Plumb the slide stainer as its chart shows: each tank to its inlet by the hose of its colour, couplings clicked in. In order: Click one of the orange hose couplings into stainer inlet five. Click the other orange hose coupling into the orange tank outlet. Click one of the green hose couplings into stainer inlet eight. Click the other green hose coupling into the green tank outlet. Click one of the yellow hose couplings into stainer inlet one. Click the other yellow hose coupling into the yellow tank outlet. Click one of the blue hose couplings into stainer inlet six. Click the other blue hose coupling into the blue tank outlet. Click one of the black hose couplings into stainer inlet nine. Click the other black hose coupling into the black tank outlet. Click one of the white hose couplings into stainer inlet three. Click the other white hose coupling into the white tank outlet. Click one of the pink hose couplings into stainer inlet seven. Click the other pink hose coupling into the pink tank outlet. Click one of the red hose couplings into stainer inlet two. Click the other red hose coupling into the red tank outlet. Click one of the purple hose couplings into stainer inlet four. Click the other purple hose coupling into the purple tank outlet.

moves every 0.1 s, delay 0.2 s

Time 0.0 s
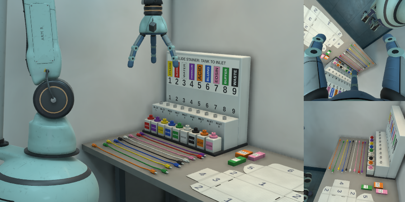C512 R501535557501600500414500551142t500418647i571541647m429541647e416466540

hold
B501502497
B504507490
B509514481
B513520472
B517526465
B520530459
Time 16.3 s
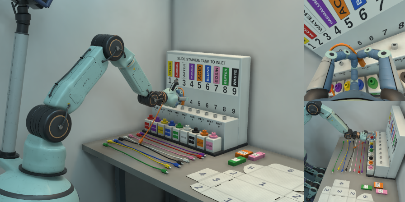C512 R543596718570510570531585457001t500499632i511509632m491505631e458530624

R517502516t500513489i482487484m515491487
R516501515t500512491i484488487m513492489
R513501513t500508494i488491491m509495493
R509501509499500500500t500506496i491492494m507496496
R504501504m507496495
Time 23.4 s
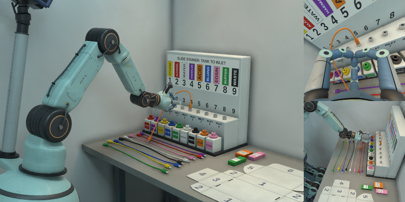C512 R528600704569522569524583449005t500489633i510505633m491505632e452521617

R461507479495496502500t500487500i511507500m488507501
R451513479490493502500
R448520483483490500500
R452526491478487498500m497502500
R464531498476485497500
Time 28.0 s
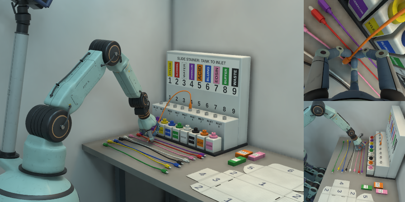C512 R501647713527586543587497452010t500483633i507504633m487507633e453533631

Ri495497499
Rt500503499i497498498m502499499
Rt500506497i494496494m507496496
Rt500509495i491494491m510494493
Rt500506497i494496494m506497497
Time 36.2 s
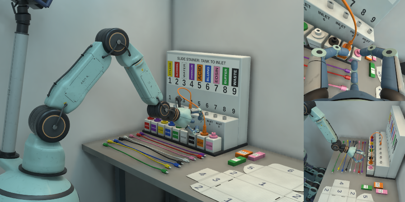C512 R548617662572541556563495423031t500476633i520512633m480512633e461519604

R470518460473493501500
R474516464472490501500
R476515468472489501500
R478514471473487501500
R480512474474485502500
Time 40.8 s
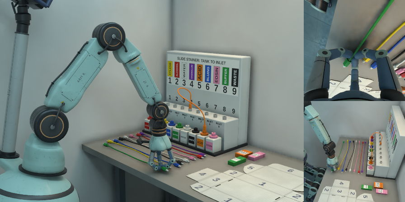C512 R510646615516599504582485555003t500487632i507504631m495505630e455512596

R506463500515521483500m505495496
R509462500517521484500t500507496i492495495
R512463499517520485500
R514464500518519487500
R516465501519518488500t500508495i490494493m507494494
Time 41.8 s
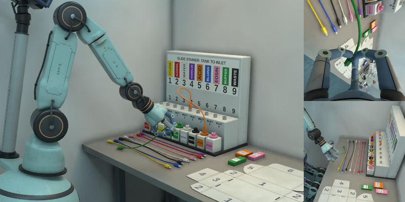C512 R524605616572564527569437465002t500488632i507504632m495505631e426498583

R526461513525509491500t500510494i488493491m509492492
R531466525527506493500t500512492i486492488m511491489
R532483539526503496500t500513491i484491486m513490487
R531499551524499500500t500514490i483490485m514489486
R528511555521496502500t500514490i482490484m515489485
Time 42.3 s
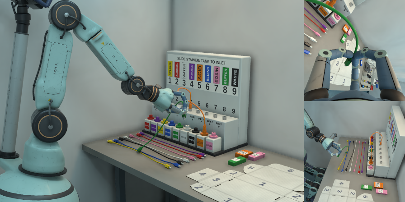C512 R539586627584537539553454429001t500489632i506503631m495505631e430499585

R526516557520496503500m516490485
R525518556517495503500
R525518555514494502500
R526516551512495501500
R525512545509496499500
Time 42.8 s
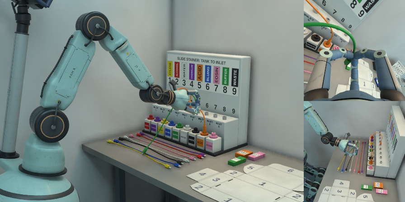C512 R554592657579525556560483422000t500490632i506502631m495504631e453512598

R525509540507496498500
R525507535506497497500
R523506530505498496500
R521505526503498496500
R518504523
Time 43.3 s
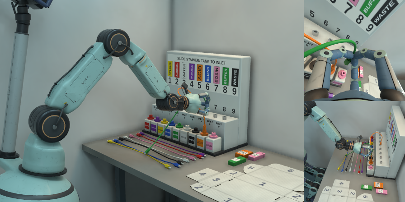C512 R568596678577513563564491424000t500490632i505503631m495504631e467526608

R516504520
R515504519t500514490
R514503518t500512492i484492487m514491487
R511501514t500511493i486493489m513492489
R508501509t500507496i491495494m508494494
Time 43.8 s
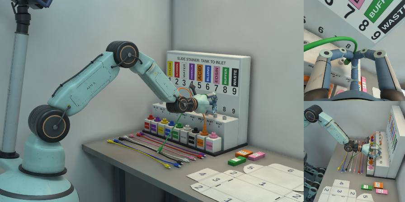C512 R576597688576511564565491425000t500490632i505503631m495504631e473536613

Rt500506496i492496494m507495494
R501500501m507495494
Ri491495494
hold
R500500499500500501500t500508495i490494493m509494493
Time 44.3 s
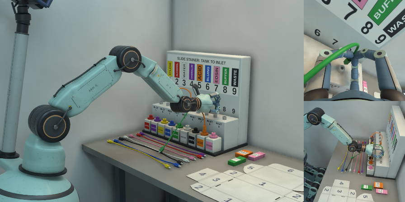C512 R579598692576511564565491425000t500490632i506503632m495504631e474538614

R499500498500500506500t500509494i489494491m510493492
R498501497499500510500i488494491
R497502496499500510500m510493491
R497502496499501507500
R499503498499500504500
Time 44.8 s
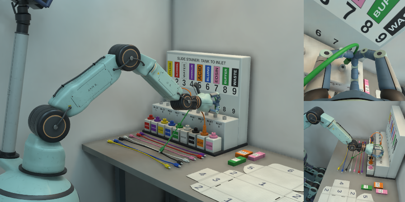C512 R579598691575519564566496425000t500490633i506503632m495504632e472535613

R501505500
R503505501
R502505501
R500506500
R499509499t500510493i487493489m512492490
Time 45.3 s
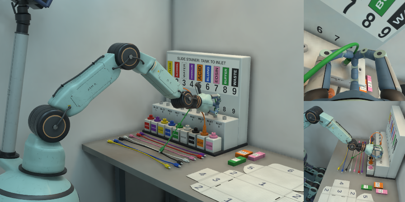C512 R579600690573523564566499425000t500490633i506503632m495504632e473536613

R499508500t500512491i485492487m514491487
Rt500514490i483490484m516490485
Rt500516488i481489481m518489482
Rt500517486i479488478m520488479
R500506500t500519485i477487476m522486477
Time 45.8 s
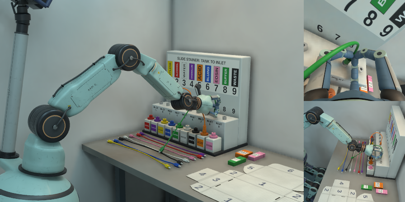C512 R578602690573523564566499425000t500490632i506503632m495504631e473536613

R500506500498500503500
R500507500495500506500t500518485
R500510500493500507500
R500514500493500507500
R501519500494500506500
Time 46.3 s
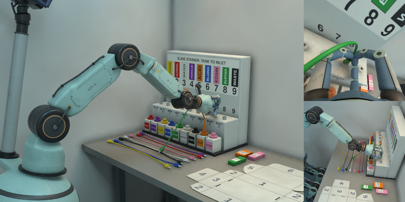C512 R578602690572530563566500425000t500491632i505502631m496503631e472535613

R501525499495500505500
R500524499m521487477
R500524499497501503500
hold
hold
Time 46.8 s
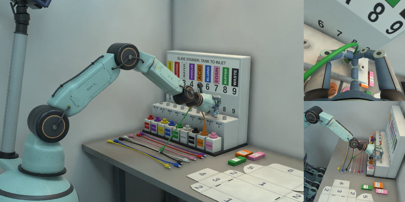C512 R578603690570536561566500425000t500491632i505502631m496503631e473536613

R500513499
R500504499
R500499499
R500497499
R500496499t500518485
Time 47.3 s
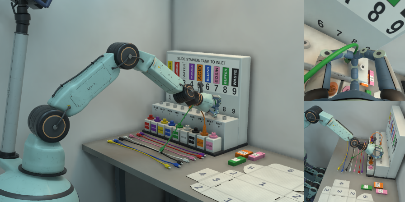C512 R578603690570539560565500424000t500491632i505501631m496503631e472535613

hold
hold
R499502499
R499505499
Rt500513490i484492485m515491485
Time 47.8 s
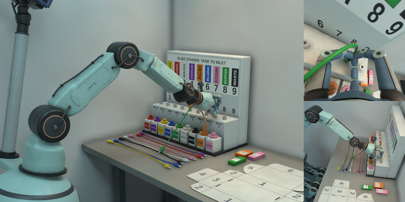C512 R578603690570539560565500424000t500491632i505501631m496503631e472534613

R499503499t500502497i497500496m502498496
R499501499t500494500i507506501m491504501
R500499499t500493501i509507502m490505502
R500498500t500494501i509506502m491505503
R499496500t500496500i505503501m495503501
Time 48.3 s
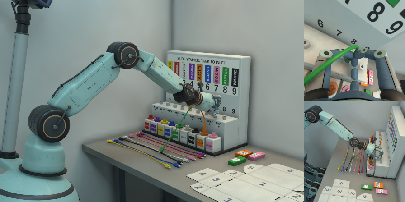C512 R578603690570539560565500424005t500487632i508505631m492504631e472534613

R496498498t500498500m499501500
R494499494t500506500i496497500m505497500
R492498491t500506500m504498500
R490499489500500499500t500506500i496497500m504498500
R491499488502499496500t500502498i496498497m504498497
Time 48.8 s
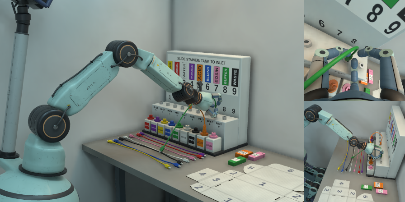C512 R577602688570539560565500424013t500485633i513508633m488507633e470531611

R494499486503499494500t500507495i490495493m510494493
R495500485504500492500t500502499i496498498m503498498
R494500484504500491500t500505497i493496496m506496496
R491499480504500493500t500498503i502501503m497502503
R488499476503501496500t500498502
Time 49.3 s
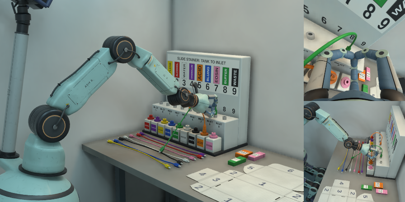C512 R572601681573529562566497425001t500491631i507504630m493503630e469528608

R486499474i503502502
R487499475
R489500481
R492500487499499501500m500501500
R497499494
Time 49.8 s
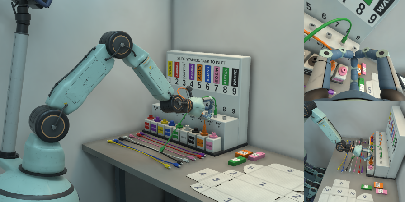C512 R566600668575523562565496424005t500489633i509505633m490505633e465522603

R499500498
hold
hold
R496500495
R491500489
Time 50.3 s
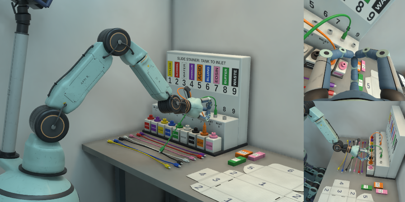C512 R564600666574524563565495425006t500489633i510505633m491506633e465521602

R482500483500499500500
R473502478499499501500t500494500i505503500m495503500
R461505476497500504500t500487500i511507500m489506500
R451508478496501507500m489506500
R444510483495502509500
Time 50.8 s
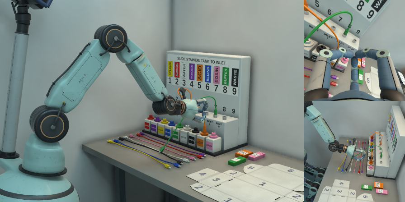C512 R552602656573527563566496425015t500484633i513508632m487508632e458515598

R442513488493502509500
R442517492493503510500
R445521496493503510500
R454524503493502510500
R463527508493502509500
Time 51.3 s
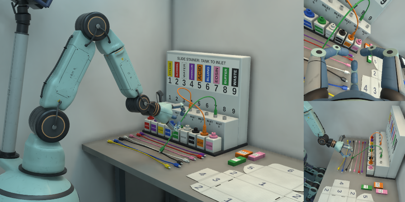C512 R524609650570544556563498422032t500476633i520512633m479512633e443506594

R471528513493502509500
R478527515494502508500
R483526516494503507500
R486524516495504507500
R489523516496504507500
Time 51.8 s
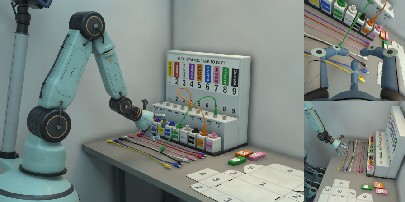C512 R507624655565560547560498420032t500476633i520512633m479512633e442508601

R493522515496504506500
R498520514497505506500
R503516512498506505500
R507513511499506505500
R509512510500507505500
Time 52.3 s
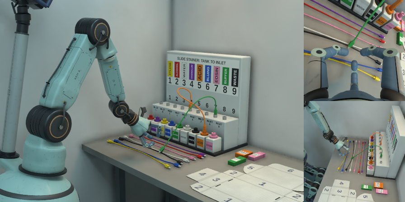C512 R504637664560571536551499414032t500476633i520512633m479512633e446514611

R510510509500507505500
R510509508501506505500
R508506505501505504500
R506504503501503503500
hold
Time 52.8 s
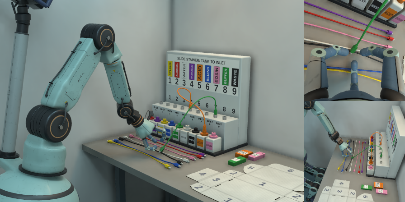C512 R508642668558576530542504409032t500476633i520512633m479512633e449518616

R501500501500501500500
hold
R500500500500500500500
hold
hold
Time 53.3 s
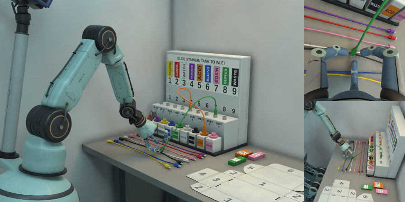C512 R509643669557577529539505408032t500476633i520512633m479512633e450519616

R500500500500499501500
R501500500500498501500
R503500500500497501500
R504500500500496502500
R503500500500495502500
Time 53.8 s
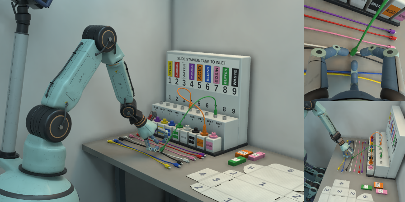C512 R510643669555578530542506409032t500476633i520512633m479512633e450519615

R503500500500496502500
R504501501500496502500
R504501501499496502500
R504500500499496502500
R504500500499496502500
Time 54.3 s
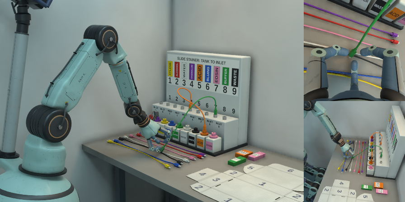C512 R512643669550580534549507413032t500476633i520512633m479512633e452519614

R505501500499496501500
R506501501499496501500
R507502501
R507504502500498501500t500507500i495497500m505497500
R507507503500499500500i491494500m510495500
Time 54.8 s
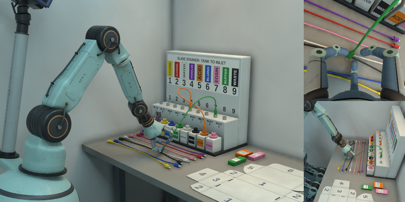C512 R515644669545582536554507416032t500476633i520512633m479512633e454520613

R506508503m509495500
R503505502t500504500i496497500m505497500
Rt500503500i497498500m503498500
Rt500499499i498499499m502499499
Rt500503497i493496496m507496495
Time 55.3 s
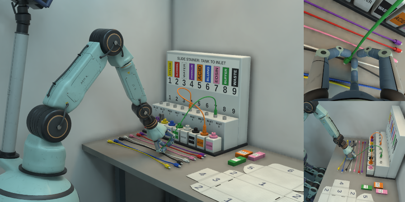C512 R517646670545582536555507417014t500484633i513507633m487508633e456522615

Rt500506495i490494493m511493492
Rt500504498i494497496m506496496
Rt500502500i498499499m502499500
Ri498499499
Ri497499499m501499500
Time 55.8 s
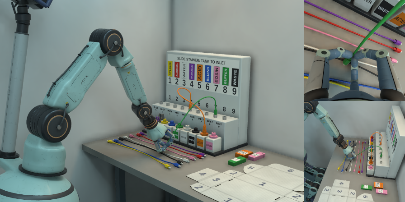C512 R517646670545582536555507417003t500486631i507504630m494504629e456522615

Rt500502499i497498498m502498499
R500499500t500504498i495497497m504497498
R498492499501499498500t500507496i491495494m507495495
R496483499502499496500t500509495i488493491m510494493
R496470503504498492500t500510495m510494492
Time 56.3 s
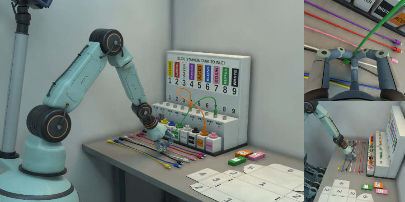C512 R517646670545582536555507417003t500487631i507504631m494504630e456521614

R498459511507497488500t500508496i489494493m508495494
R502456526509496485500
R508458540510495484500
R513461549511495483500t500508495
R516466550512496483500t500509494i488493491m509494492
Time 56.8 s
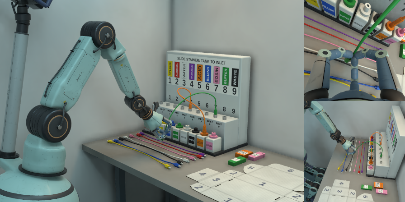C512 R517626678558566548560504420001t500488632i507504631m496503630e448515610

R520476546511497485500t500511493i486491489m511493490
R524489540509498487500t500513491i484490486m513492487
R528500534508500489500t500514490i482489484m515491485
R528506528507501491500t500516488i480488481m517489482
R522507519505501493500t500517487i478487479m519488480
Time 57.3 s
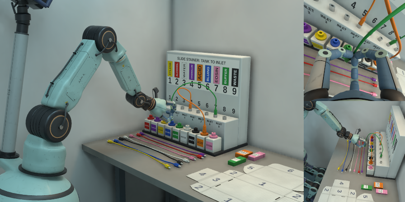C512 R530613704570537561565501424001t500488632i507504631m496503631e453524621

R514506511503500495500
R507504505
Rt500515489i481489483m516490484
Rt500511493i485492489m512493490
Rt500509494i488493492m509495492
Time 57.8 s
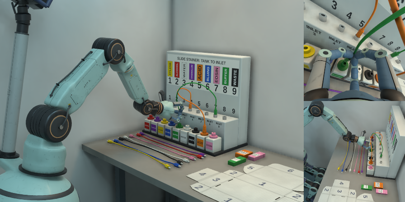C512 R537615710573528562565499424000t500488632i507504631m496503631e457532626

Rm509494492
R501501499497501503500m510494491
R501501499493501506500i487492490
R500502499493500506500
R499504498495499505500
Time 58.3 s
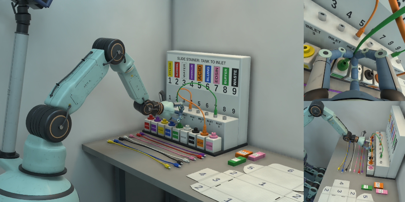C512 R537615710572534560564498423001t500488633i507504632m496503632e456530625

R501505499
R502505500
R502505500
R501507500t500512492i485491488m512492489
R500511500t500514490i483490485m514491486
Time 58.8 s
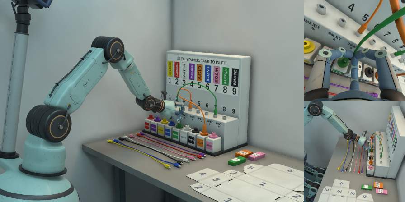C512 R537617710570540559565498424001t500488633i507504632m496503631e457530625

R499512500t500515489i481489483m516490484
R499510500t500517487i479487480m518489481
R499509500t500519485i477486477m520488478
Rt500519484i476486475m521487476
hold
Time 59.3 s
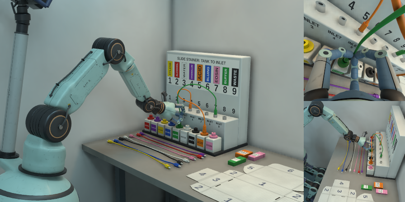C512 R537618710571539559565498424000t500488633i507504632m496503631e457531625

Ri476486476
R498509500
R498510500
R498513500
R498517500
R499520500
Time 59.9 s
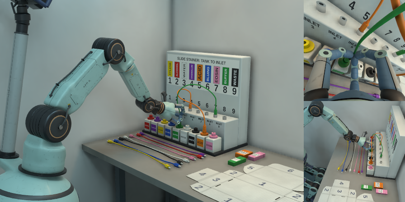C512 R537619710570539559565499424000t500488632i507504632m496503631e457532626

R499524499
R499525499m521487477
Rt500519485
hold
hold
R500514499
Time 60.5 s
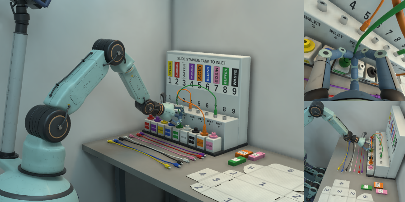C512 R536619710571537560565499424000t500489632i507504631m496503631e458533626

R500504499
R500499500
R500496500
R500495500m521487476
Rt500518486i477487479m519488479
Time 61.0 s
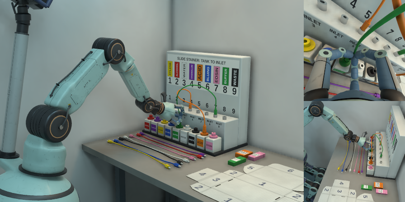C512 R536619710570541559565498424000t500488633i507504632m496503632e457531625

Rt500520484i475486475m521487476
hold
R500498499
R500501499m522487475
R500504499m521487476
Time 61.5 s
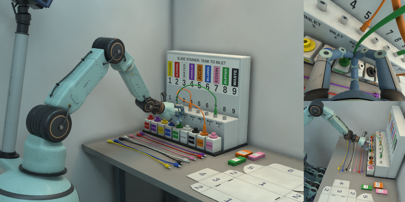C512 R536619710570540559565498424000t500489633i507504632m496503632e457531625

Rt500514488i482489483m515491483
R500502500t500503495i496497494m501499494
R500500500t500495499i506504500m490505500
R500498500t500494500i508505501m488506501
R499496499t500494501i510505502m489506503
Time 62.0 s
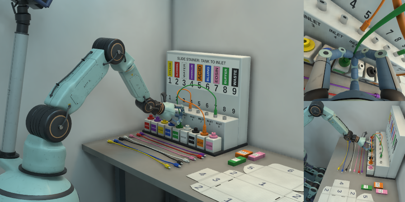C512 R537619710570540559565498424006t500486632i508505631m492504630e457531626

R499497499t500497501i506503502m495503502
R496497497500501500500i502500500
R491495493t500501500
R485491486i499499500
R481489480t500495500i504503500m495503500
